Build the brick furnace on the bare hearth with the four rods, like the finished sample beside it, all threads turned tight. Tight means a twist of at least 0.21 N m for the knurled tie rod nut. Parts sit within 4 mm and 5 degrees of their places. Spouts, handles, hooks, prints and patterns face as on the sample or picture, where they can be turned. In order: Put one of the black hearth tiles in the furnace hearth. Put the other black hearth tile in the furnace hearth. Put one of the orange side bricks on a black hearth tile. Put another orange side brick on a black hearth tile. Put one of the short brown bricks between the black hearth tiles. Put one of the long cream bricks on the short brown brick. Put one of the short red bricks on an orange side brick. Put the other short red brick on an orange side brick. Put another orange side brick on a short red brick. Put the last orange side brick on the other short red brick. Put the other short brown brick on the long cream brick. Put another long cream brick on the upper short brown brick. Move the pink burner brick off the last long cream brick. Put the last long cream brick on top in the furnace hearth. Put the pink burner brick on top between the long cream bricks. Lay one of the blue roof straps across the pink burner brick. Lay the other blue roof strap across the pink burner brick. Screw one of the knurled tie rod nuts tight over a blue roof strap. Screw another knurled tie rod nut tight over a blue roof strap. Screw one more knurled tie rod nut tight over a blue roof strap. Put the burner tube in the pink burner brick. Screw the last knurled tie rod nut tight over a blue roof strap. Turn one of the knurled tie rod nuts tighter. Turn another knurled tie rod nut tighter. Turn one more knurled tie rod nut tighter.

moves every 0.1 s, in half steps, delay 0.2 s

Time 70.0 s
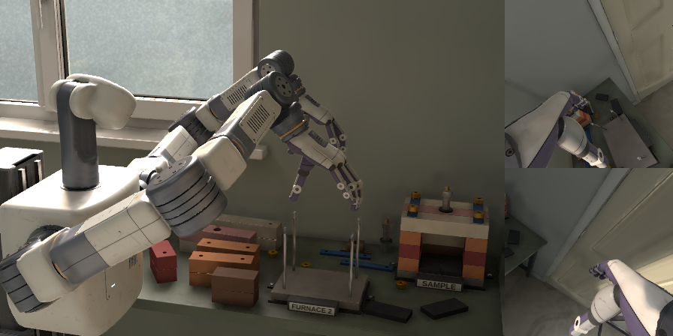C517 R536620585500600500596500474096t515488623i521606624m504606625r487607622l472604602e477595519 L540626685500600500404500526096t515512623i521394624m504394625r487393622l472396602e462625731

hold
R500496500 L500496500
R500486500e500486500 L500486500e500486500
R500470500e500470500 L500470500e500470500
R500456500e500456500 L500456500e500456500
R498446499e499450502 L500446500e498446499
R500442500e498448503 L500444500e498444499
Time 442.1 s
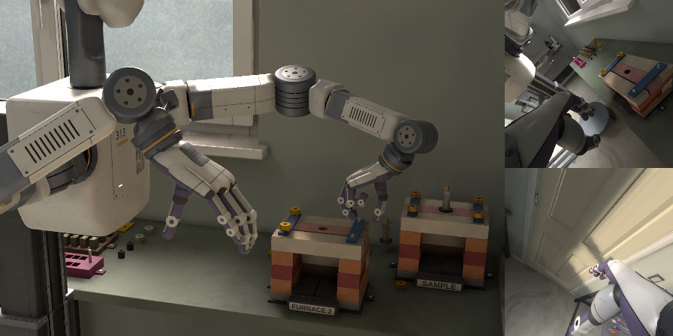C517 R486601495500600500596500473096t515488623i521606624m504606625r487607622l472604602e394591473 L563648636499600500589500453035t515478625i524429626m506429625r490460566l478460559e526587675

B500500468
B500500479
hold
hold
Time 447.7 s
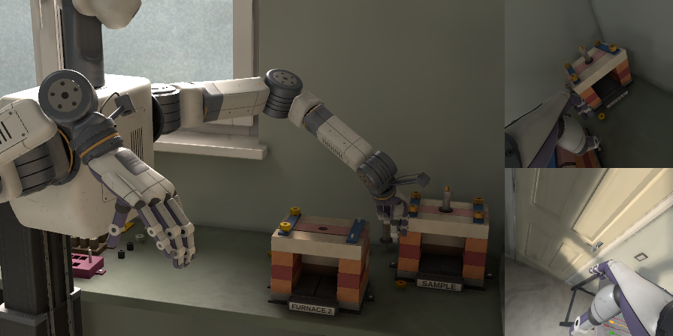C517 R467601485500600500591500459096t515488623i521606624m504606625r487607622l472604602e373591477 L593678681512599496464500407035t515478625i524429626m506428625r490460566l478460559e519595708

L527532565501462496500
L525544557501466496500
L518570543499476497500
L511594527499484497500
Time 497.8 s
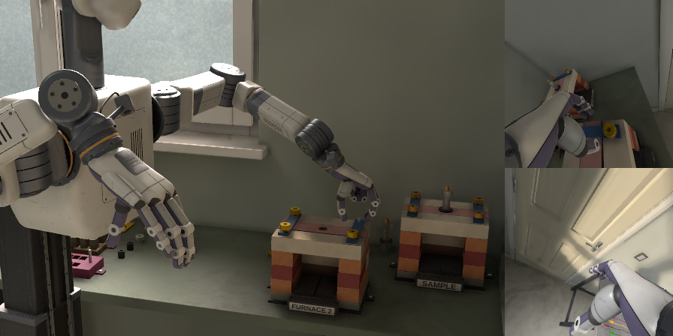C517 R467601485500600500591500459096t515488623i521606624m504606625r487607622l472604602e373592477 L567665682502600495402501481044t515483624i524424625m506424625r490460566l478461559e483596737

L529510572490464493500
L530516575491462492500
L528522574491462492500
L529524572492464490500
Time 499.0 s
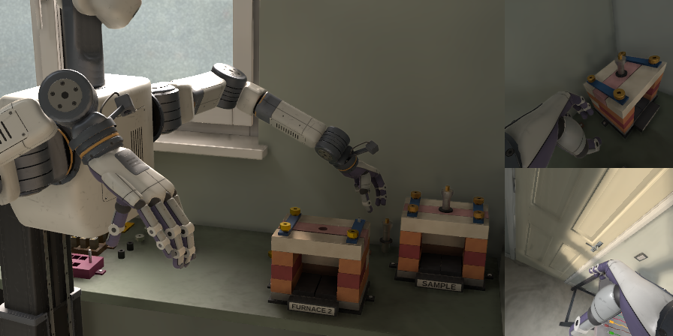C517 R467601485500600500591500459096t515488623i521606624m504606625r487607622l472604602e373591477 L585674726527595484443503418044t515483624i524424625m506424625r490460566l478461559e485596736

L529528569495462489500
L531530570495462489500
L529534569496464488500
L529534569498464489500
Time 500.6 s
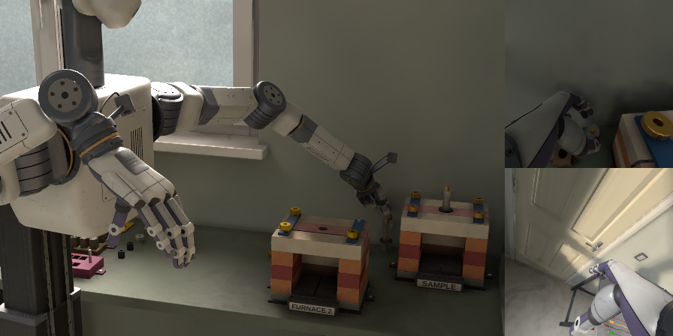C517 R467601485500600500591500459096t515488623i521606624m504606625r487607622l472604602e373591477 L600693759550587500500500400044t515483624i524424625m506424625r490460566l478461559e508605719

L500530500
L500526500
L500516500
hold
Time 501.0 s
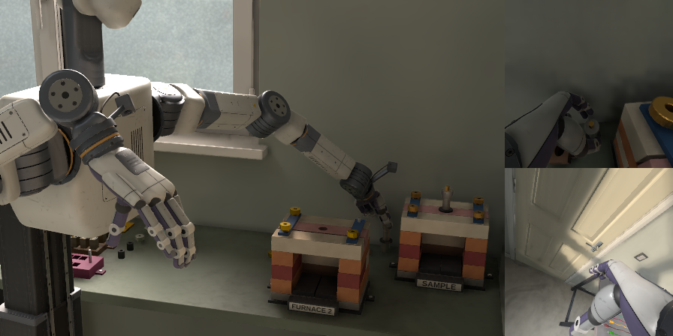C517 R467601485500600500591500459096t515488623i521606624m504606625r487607622l472604602e373591477 L600699759550587500500500400044t515483624i524424625m506424625r490460566l478461559e511610715

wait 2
Lt500495500i500504500m500505500
hold
Lt499495500i500504500
Lt499496500i500504500m500504500
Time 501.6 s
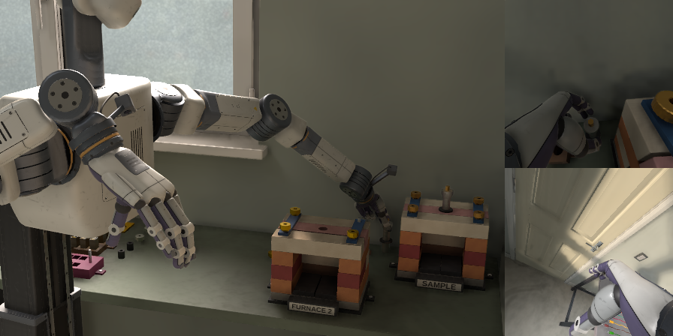C517 R467601485500600500591500459096t515488623i521606624m504606625r487607622l472604602e373591477 L600701759550587500500500400042t515482624i524425625m506425625r490460566l478461559e512612714

Lt500496500i500504500m500504500
Lt500496500i500504500m500504500
Lt500496500i500504500m500504500
Lt500501500i500504500m500505500
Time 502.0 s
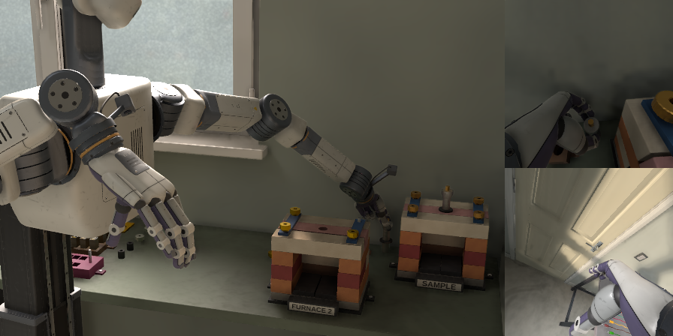C517 R467601485500600500591500459096t515488623i521606624m504606625r487607622l472604602e373591477 L600701759550587500500500400031t515476624i524430625m506431625r490460566l478461559e511612714

Lt501492498i500503499m500503499
Lt502476493i499509497m500509496r500500498l500499498
Lt504462485i498515495m499514493r500500497l501500497
Lt505461483i497518494m499517492l501499497
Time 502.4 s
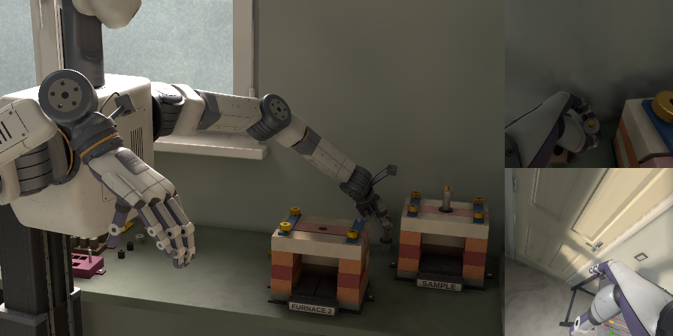C517 R467601485500600500591500459096t515488623i521606624m504606625r487607622l472604602e373591477 L600701759550587500500500400026t515475624i524433625m506434625r490460566l478461559e511612714

L498490499t505462483i497520494m499519492r500500497l501499497
L498472499500502500500i497520493r500500497
L494458494500510500500l500500498
L487454487500522500500r500500497l500500498
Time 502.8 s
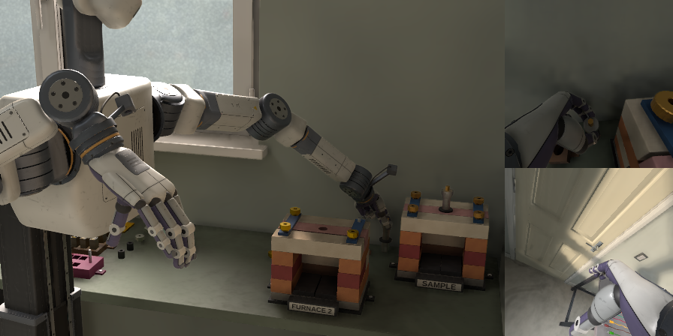C517 R467601485500600500591500459096t515488623i521606624m504606625r487607622l472604602e373591477 L600701759549587500500500400023t515472624i524433625m506434625r490460563l479460556e511612715

L480458480500532500500
L478464476500536500500r500499497l500499498
L477468473498540499500
L477470473498542499500
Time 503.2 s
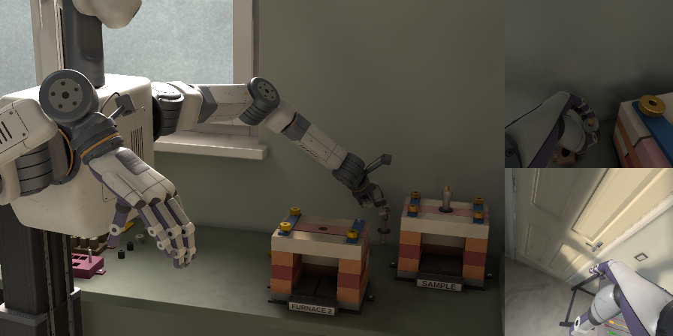C517 R467601485500600500591500459096t515488623i521606624m504606625r487607622l472604602e373591477 L597692756549587492484500401023t515472624i524433625m506434625r490460559l479460553e504604723

L477470473498542499500r500499498l500499499
L477470473500540500500
L477470473500540500500
L477470473500540500500
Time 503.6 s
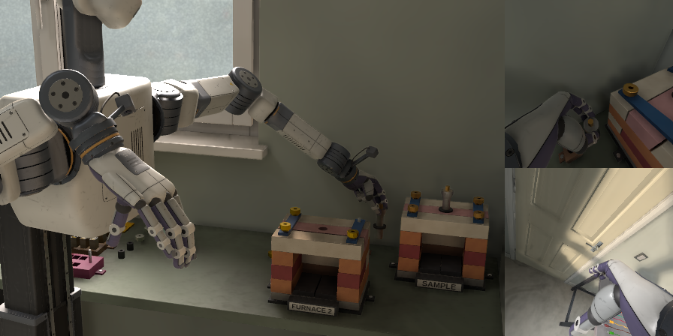C517 R467601485500600500591500459096t515488623i521606624m504606625r487607622l472604602e373591477 L592686750545587479457500410023t515472624i524433625m505434625r490458557l478458552e493599732

L477472473500540500500
L478472471498540499500
L479474474500538500500
L481476478500534500500
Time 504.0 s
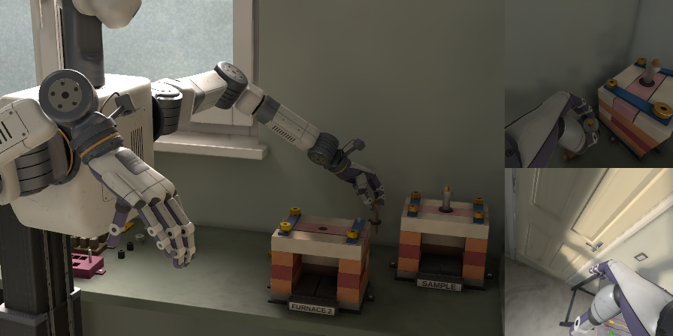C517 R467601485500600500591500459096t515488623i521606624m504606625r487607622l472604602e373591477 L588681745538587469437500423023t515472624i524433625m505434625r490458556l478458551e484596737

L484478477500532500500
L482476476500534500500
L480472472500540500500
L479470470500542500500
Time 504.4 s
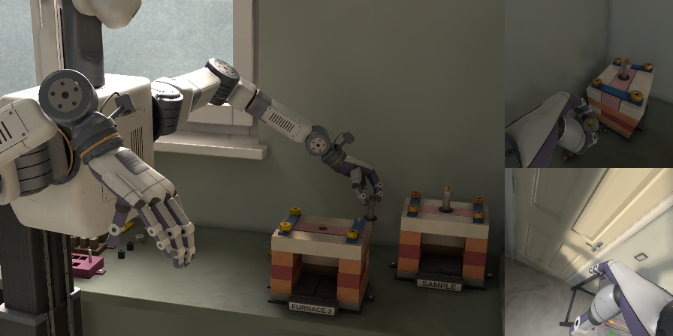C517 R467601485500600500591500459096t515488623i521606624m504606625r487607622l472604602e373591477 L584676739529587460419500442023t515472624i524433625m505434625r490458556l478458551e479594739

L478468469500542500500
L478470469500542500500
L479470470500542500500
L479470470500542500500
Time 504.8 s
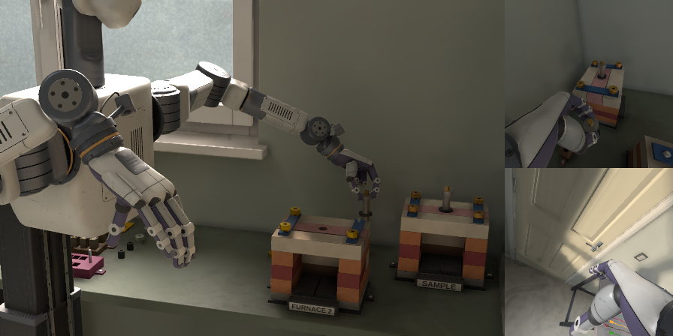C517 R467601485500600500591500459096t515488623i521606624m504606625r487607622l472604602e373591477 L579670733517587454406500467023t515472624i524433625m505434625r490458556l478458551e473596740

L478470471500542500500
L478470471498540499500
L479470470500540500500
L479470470500542500500
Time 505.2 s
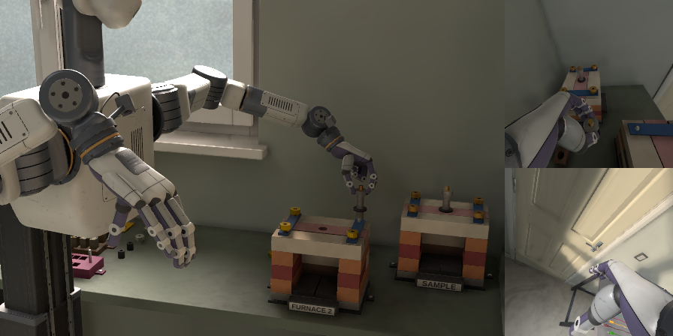C517 R467601485500600500591500459096t515488623i521606624m504606625r487607622l472604602e373591477 L574664727503587451400500495023t515472624i524433625m505434625r490458556l478458551e471598741

L480470468499542502500
L479470470499540502500
L479470470500540500500t504463483i497520493r499499500
L479470470500540500500
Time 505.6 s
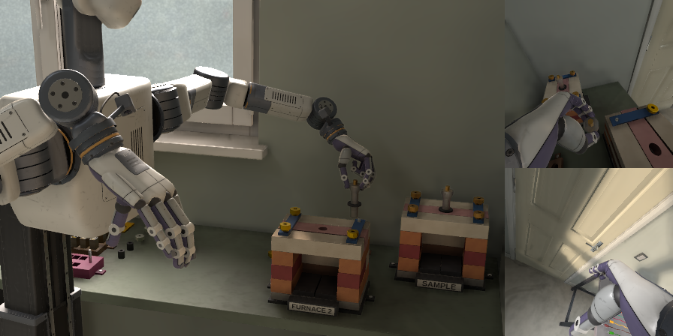C517 R467601485500600500591500459096t515488623i521606624m504606625r487607622l472604602e373591477 L570658721489587452403500523023t515472624i524433625m505434625r490458556l478458551e473598740

L480470468500540500500
L479472467499542502500
L479472467499542502500
L479476467500540500500
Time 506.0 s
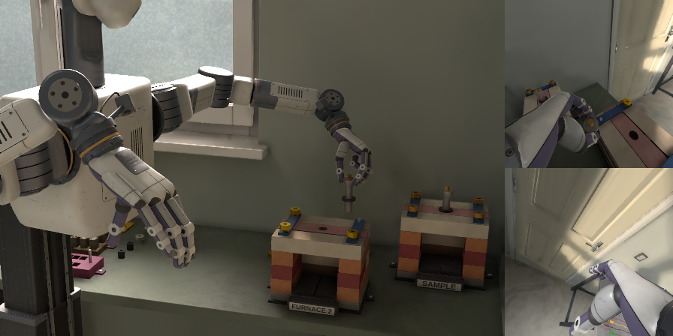C517 R467601485500600500591500459096t515488623i521606624m504606625r487607622l472604602e373591477 L565652715476587457413500549023t515472624i523433625m505434625r490457556l478458551e477598739

L479480470500540500500
L478486469500540500500
L478490469499540502500
L479496467499540502500
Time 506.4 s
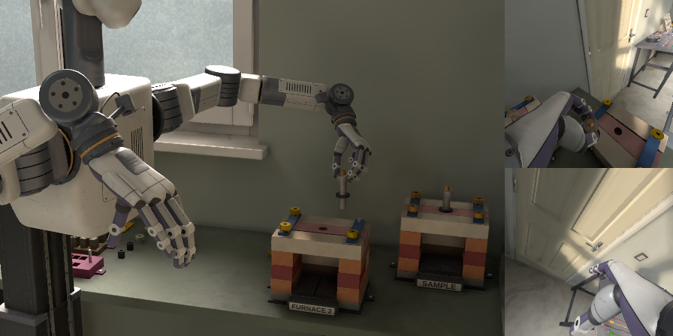C517 R467601485500600500591500459096t515488623i521606624m504606625r487607622l472604602e373591477 L560648709465587465430500571023t515472624i523433625m505434625r490457556l478458551e482596737

L479500467500540500500
L477504466500542500500
L477506466500542500500
L477508466500540500500
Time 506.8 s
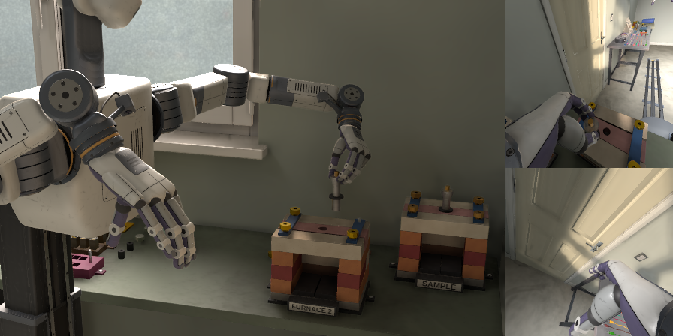C517 R467601485500600500591500459096t515488623i521606624m504606625r487607622l472604602e373591477 L555648703457587476452500588023t515472624i523433625m505434625r490457556l478458551e487595735

L476510467500540500500
L478510469500540500500
L479510470500538500500
L485516476499528502500
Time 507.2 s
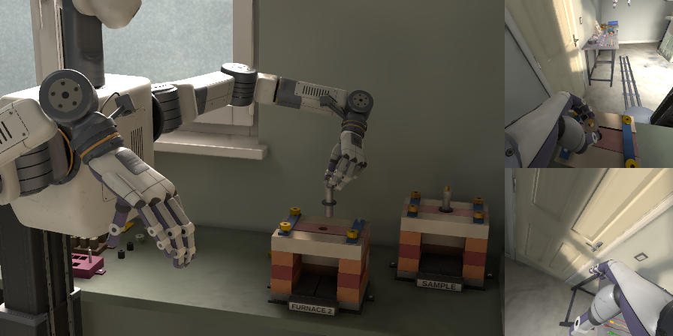C517 R467601485500600500591500459096t515488623i521606624m504606625r487607622l472604602e373591477 L550649697452587490479500598023t515472624i523433625m505434625r490457556l478458551e492595732

L490522486501516503500
L496520495
L498510499500502500500
hold
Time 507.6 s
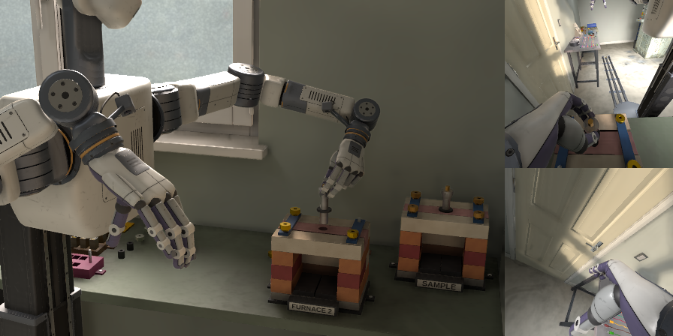C517 R467601485500600500591500459096t515488623i521606624m504606625r487607622l472604602e373591477 L548653693450587498496500600023t515472624i523433625m505434625r490457556l478458551e496594730

hold
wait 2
L501502503
L502506504502500501500
L502510504t503463483
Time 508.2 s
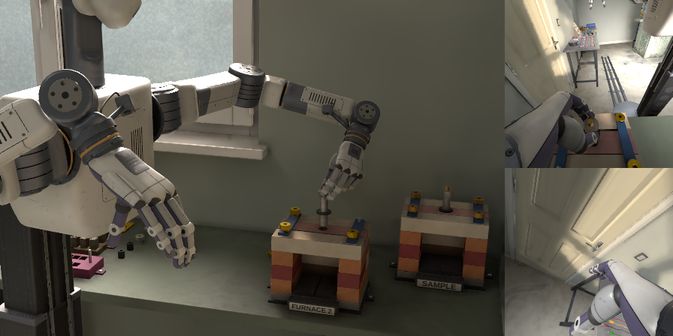C517 R467601485500600500591500459096t515488623i521606624m504606625r487607622l472604602e373591477 L548654693450587498497500600023t515472624i523433625m505434625r490457556l478458551e497595729

L502508501
L500504500
hold
hold
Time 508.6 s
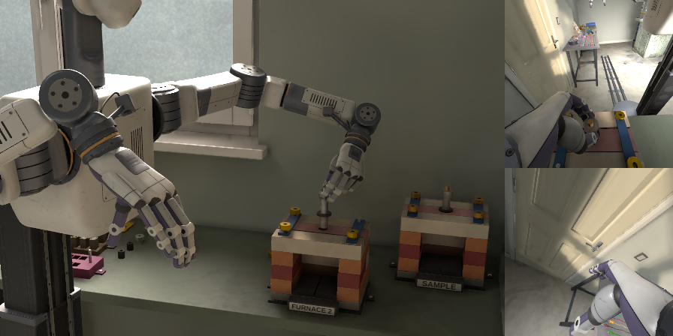C517 R467601485500600500591500459096t515488623i521606624m504606625r487607622l472604602e373591477 L548655694450586499497500600023t514472624i523433625m505434625r490457556l478458551e498595729

hold
L500496500502498501500
L498494499
L498496499502500501500
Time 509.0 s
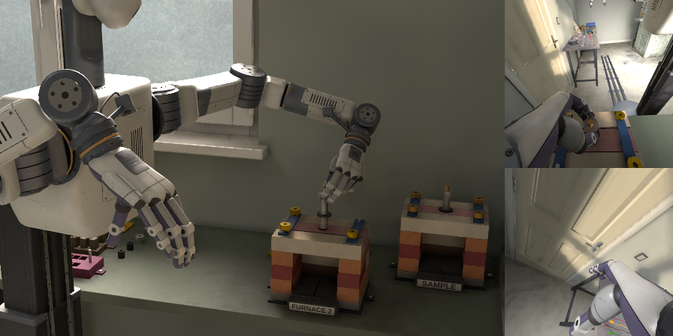C517 R467601485500600500591500459096t515488623i521606624m504606625r487607622l472604602e373591477 L548655694450586499497499600023t513472624i523433625m505434625r490457556l478458551e498595729

L499502502
L500504500
Lt506463484i498521493m500520491
hold
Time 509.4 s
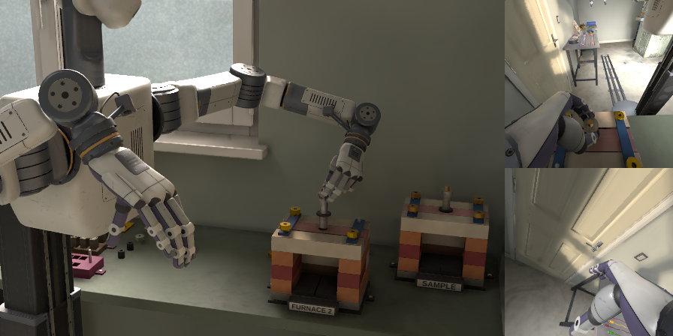C517 R467601485500600500591500459096t515488623i521606624m504606625r487607622l472604602e373591477 L548655694449586499496498600023t513472624i523433625m505434625r490457556l478458551e497595729

hold
hold
L500496500503500499500
L500492500
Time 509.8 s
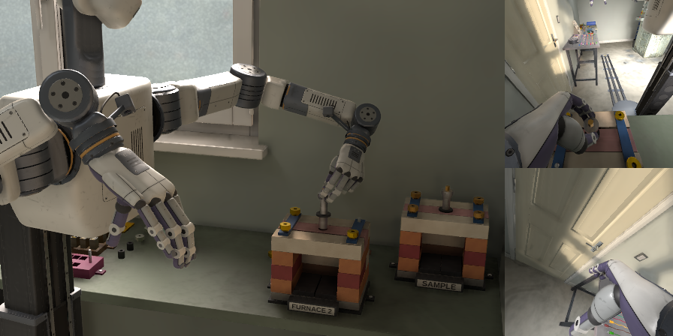C517 R467601485500600500591500459096t515488623i521606624m504606625r487607622l472604602e373591477 L548655693449586499496498600023t513472624i524434625m507434625r490457556l478458551e498595729

L500496500503500499500
L500502500t507462483
hold
hold
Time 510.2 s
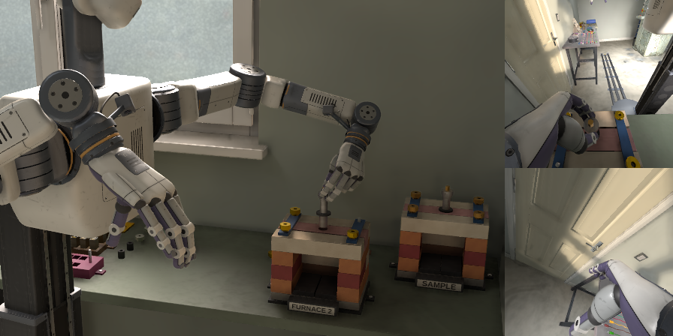C517 R467601485500600500591500459096t515488623i521606624m504606625r487607622l472604602e373591477 L548655694449586501496497600023t513472624i524434625m507434625r490457556l478458551e497595729

hold
L498504499
Re502500501 L498506499e504494498
L500508500
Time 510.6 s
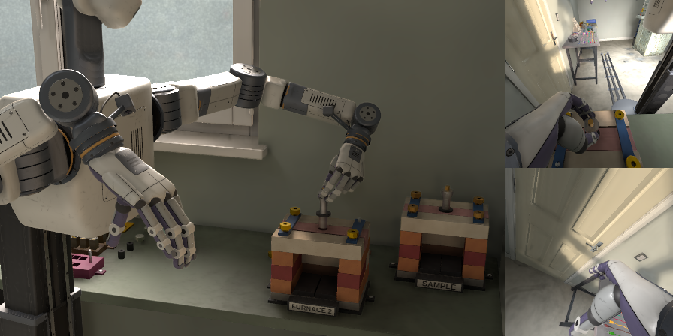C517 R467601485500600500591500459096t515488623i521606624m504606625r487607622l472604602e373591477 L548655694449586501496497600023t514472624i524434625m507434625r490457556l478458551e497595729

L503506499
Lt508462483i496520492m499519491
hold
hold
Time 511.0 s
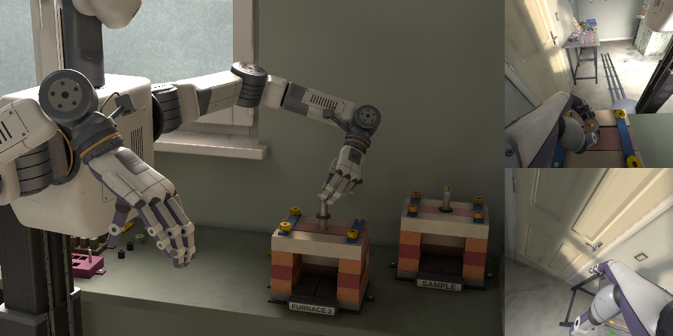C517 R467601485500600500591500459096t515488623i521606624m504606625r487607622l472604602e373591477 L548657694449586501496497600023t514472624i524434625m507434625r490457556l478458551e498594729

L500510500
L500520500
L500528500
L500528500
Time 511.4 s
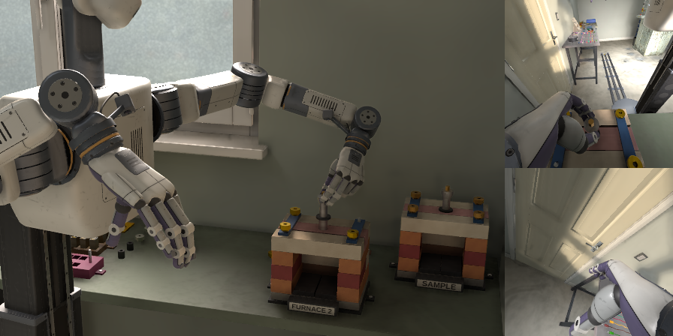C517 R467601485500600500591500459096t515488623i521606624m504606625r487607622l472604602e373591477 L548658693449586501496497600023t516473624i523434625m507434625r490457556l478458551e498594728

L499526502
L499520502
L500510500t504462483m499518492
hold
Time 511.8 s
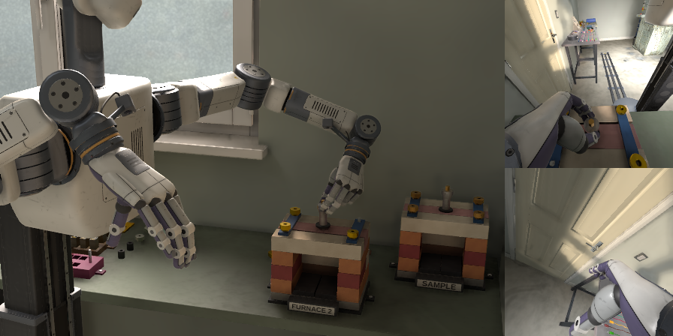C517 R467601485500600500591500459096t515488623i521606624m504606625r487607622l472604602e373591477 L548664694449586501496497600023t516473624i523434625m507435625r490457556l478458551e500595727

hold
hold
hold
Re500500500 Le496510502
hold
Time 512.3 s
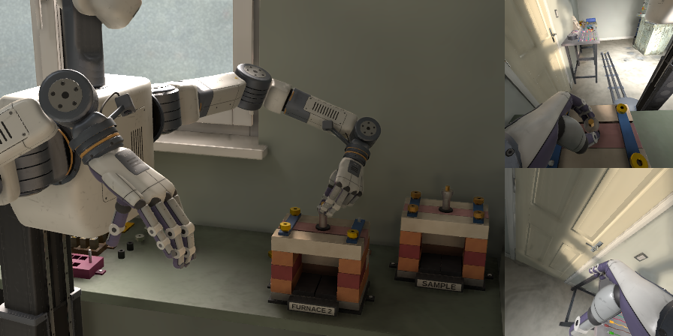C517 R467601485500600500591500459096t515488623i521606624m504606625r487607622l472604602e373591477 L548665694449586501496497600023t516473624i523434625m506435625r490457556l478458551e500595727

Re498500499 Le493516503
hold
Re500500500 Le493516503
hold
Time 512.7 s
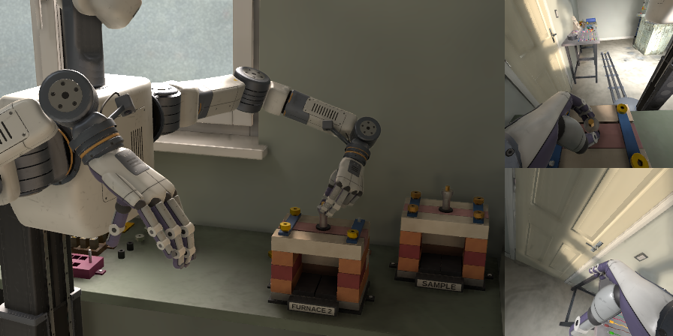C517 R467601485500600500591500459096t515488623i521606624m504606625r487607622l472604602e373591477 L548665693449586501496497600023t516473624i523434625m506435625r490457556l478458551e499597728

Le494516501
hold
Lt503462483e494518501
hold
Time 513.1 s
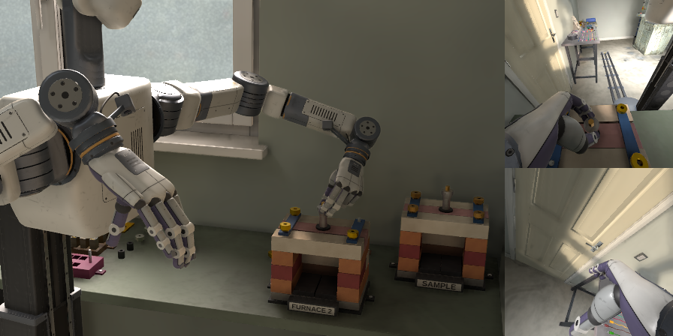C517 R467601485500600500591500459096t515488623i521606624m504606625r487607622l472604602e373591477 L548665693449586501496497600023t516473624i523434625m506435625r490457556l478458551e499600728

Le496518499
hold
Le496522499
hold
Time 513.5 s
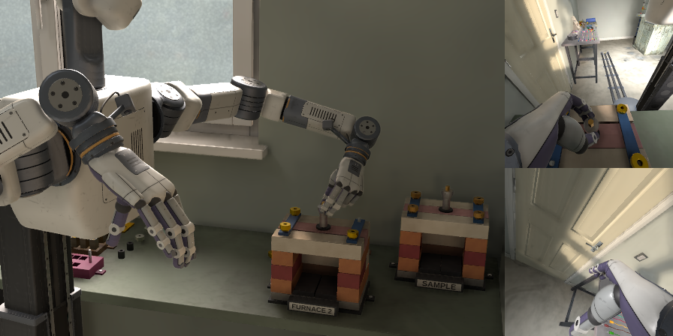C517 R467601485500600500591500459096t515488623i521606624m504606625r487607622l472604602e373592476 L548665693449586501496497600023t515473624i523434625m506434625r490457556l478458551e498603728

Le496526499
hold
Le496524499
Le494528498
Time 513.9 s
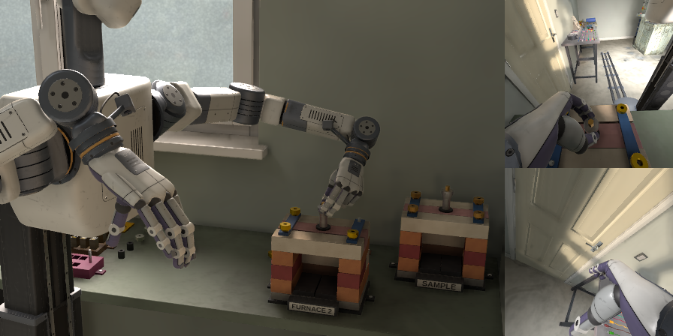C517 R467601485500600500591500459096t515488623i521606624m504606625r487607622l472604602e373591477 L548665693449586501496497600023t515473624i523434625m506434625r490457556l478458551e497606728

Le493536496
Le494536494
Le496538492
Le495542489
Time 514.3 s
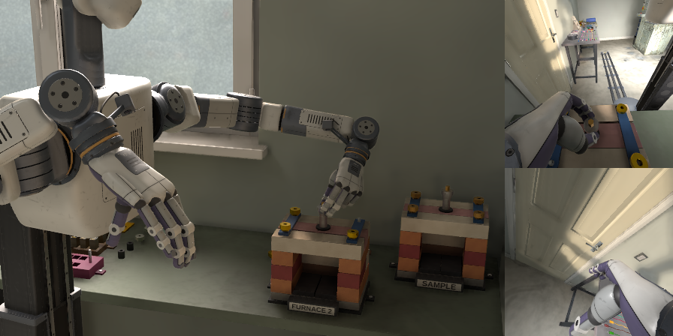C517 R467601485500600500591500459096t515488623i521606624m504606625r487607622l472604602e373591477 L548665694449586501496497600023t515472624i523434625m506434625r490457556l478458551e496612728

Lt504464485i498519493m499517493e497546486
Lt501482494i499509497m500508497e499536487
Lt500501500i500499500m501500500
Lt500502500i500498500m500498500
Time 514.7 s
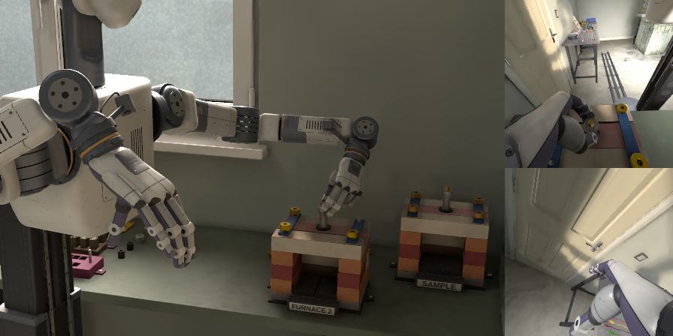C517 R467601485500600500591500459096t515488623i521606624m504606625r487607622l472604602e373591477 L548665694449586501496497600023t515473624i523434625m506434625r490457556l478458551e495620726

Lt500504500i500496500m500496500
Lt501510500i500489500m500490500r500501502l500501502
Lt501510500m500490500r501503504
Lt500506500i501496500m500495500r500502506l501502505
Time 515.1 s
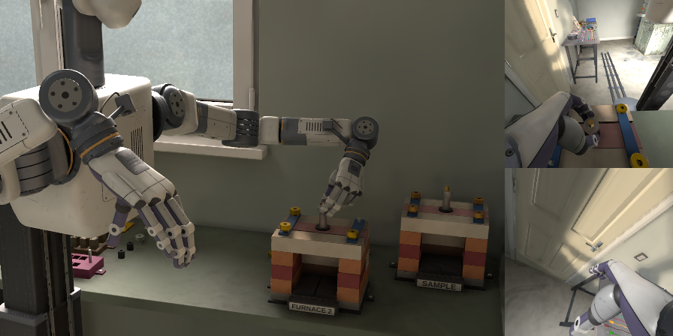C517 R467601485500600500591500459096t515488623i521606624m504606625r487607622l472604602e373591477 L548665694449586501496497600031t514477624i523430625m506431625r490457556l478458551e495622725

Lt500501500r500501504l500501504
L500498500t500499500l500500503
Lr500500502l500500502
L500484500t500499500r500500502
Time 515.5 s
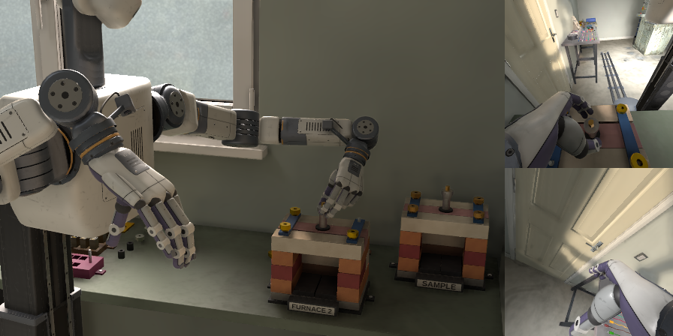C517 R467601485500600500591500459096t515488623i521606624m504606625r487607622l472604602e373591477 L548665694449586501496497600046t515484624i524424625m506424625r490460562l478460556e495622725

L500466500r500500502
L498440503501500498500r500500502l501500501
L496418507501502498500r500500502
L487424520499504494500
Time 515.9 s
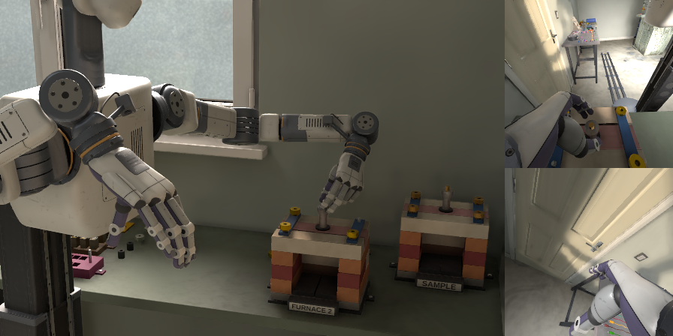C517 R467601485500600500591500459096t515488623i521606624m504606625r487607622l472604602e373591477 L548661694449586501496497600044t515483624i524424625m506424625r490460564l478460558e495621726

L478456538499506490500l500501501
L472484551499508487500e458460535
L469498554498510484500e456490526
L465518561497512483500e447528518
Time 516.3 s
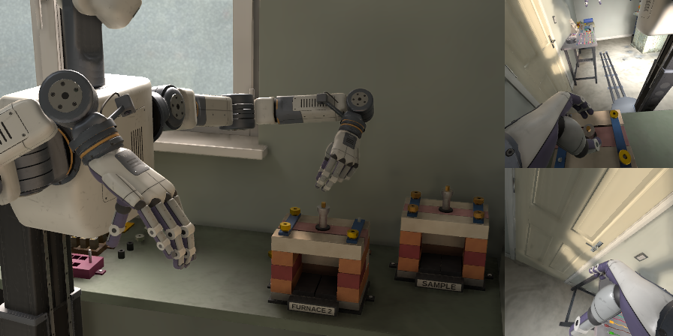C517 R467601484500600500591500459096t515488623i521606624m504606625r487607622l472604602e373591477 L545648699454589503499496600044t515483624i524424625m506424625r490460566l479461559e492612730

L459540574498512482500e440556511
L455560580497512479500e436568506
L455568580497512479500
L455572580497512479500
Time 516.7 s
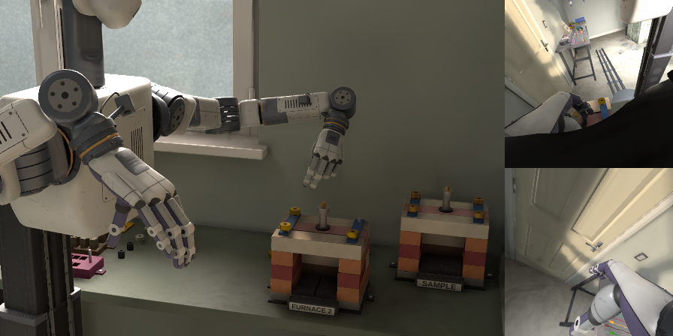C517 R467601485500600500591500459096t515488623i521606624m504606625r487607622l472604602e373591477 L538653712466594504506498600044t515483624i524424625m506424625r490460566l478461559e482616734

L456574579497512479500
L459576574496512481500
L459582569498512482500
L463588564499512483500
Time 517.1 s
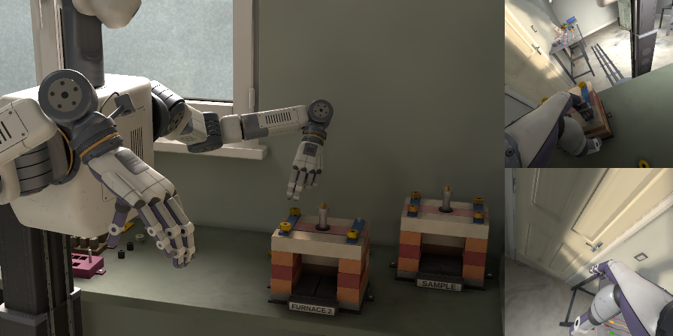C517 R467601485500600500591500459096t515488623i521606624m504606625r487607622l472604602e373591477 L529668728480598503514500599044t515483624i524424625m506424625r490460566l478461559e470627734

L466594559498510484500
L470598552497508486500
L474602547496508488500
L478600541498508489500e503508495
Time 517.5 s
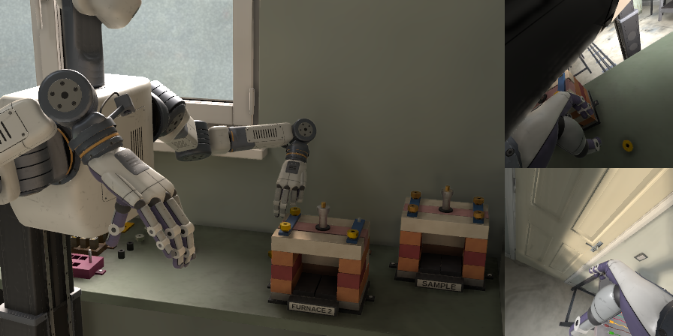C517 R467601485500600500591500459096t515488623i521606624m504606625r487607622l472604602e373591477 L522686740492600502521500598044t515483624i524424625m506424625r490460566l478461559e462633733

L480594537498508489500e512504496
L487574527
L493552514501502496500
L498528503
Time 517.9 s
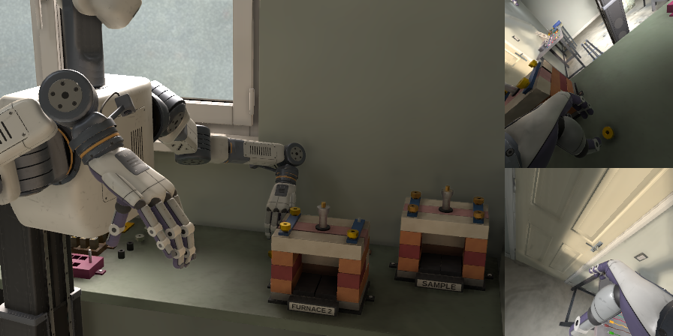C517 R467601485500600500591500459096t515488623i521606624m504606625r487607622l472604602e373591477 L518705748499600500526500597044t515483624i524424625m506424625r490460566l478461559e463635732

hold
hold
L500500500
hold
